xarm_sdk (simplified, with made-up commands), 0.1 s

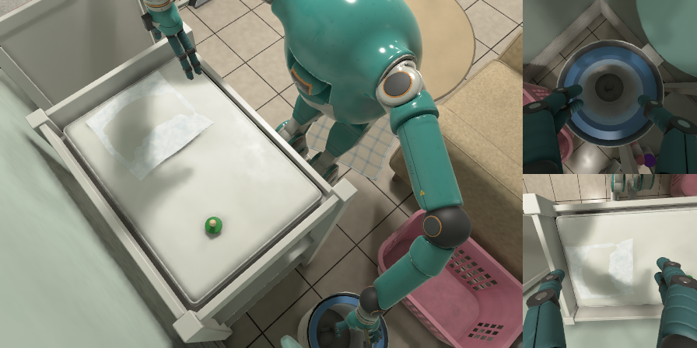R 437 -181 1133, 0 0 -100, 0 100 0, 126, tips 0 -75 146, 12 74 147, -12 74 147. L 469 602 598, 24 24 -94, 70 -72 -1, 79, tips 0 49 146, 12 -46 146, -12 -46 146. Camera 686 422 1837, -26 -30 -92, -76 65 0
right.set_servo_cartesian([437.2, -181.5, 1133.1, 179.9, 0.0, 179.8])
right.set_gripper_position(850)
right.move_thumb(0.0, -74.9, 145.6)
right.move_index(11.5, 73.6, 146.7)
right.move_middle(-11.5, 73.6, 146.7)
left.set_servo_cartesian([469.1, 602.3, 598.3, -179.6, -20.1, 44.0])
left.set_gripper_position(531)
left.move_thumb(0.0, 49.4, 145.5)
left.move_index(11.5, -46.4, 146.3)
left.move_middle(-11.5, -46.4, 146.4)

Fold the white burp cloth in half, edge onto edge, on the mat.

left.set_servo_cartesian([469.0, 602.3, 598.2, -179.6, -20.1, 44.0])
left.set_gripper_position(525)
left.move_thumb(0.0, 48.2, 145.6)
left.move_index(11.5, -46.6, 146.4)
left.move_middle(-11.5, -46.7, 146.4)
